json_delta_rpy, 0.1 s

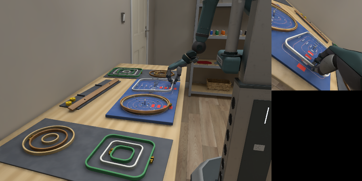R 42 436 45, -5 5 -100, 6 100 5, 0, tips 15 39 124, 22 54 125, 4 54 125. Base. Camera -1110 403 400, 92 20 -34, 21 -98 0

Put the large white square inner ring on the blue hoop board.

{"arm": {"position": {"x": 0.3, "y": -0.1, "z": -3.9}, "rotation": {"roll": -0.2, "pitch": -0.1, "yaw": 0.0}}}
